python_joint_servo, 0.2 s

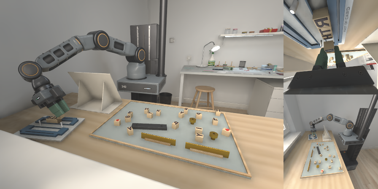R joints 20 67 50 26 80 51, 624 -119 66, -9 49 -87, -98 -18 0, 23. Torso joints 458. Base. Camera 996 361 312, -89 -31 -33, -32 95 -1
arm.servo_j([0.349, 1.175, 0.870, 0.455, 1.399, 0.892])
arm.gripper.move(0.023)
torso.move(0.458)
base.move(0.000, 0.000, 0.000)

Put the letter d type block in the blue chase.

arm.servo_j([0.349, 1.184, 0.866, 0.453, 1.395, 0.887])
arm.gripper.move(0.000)
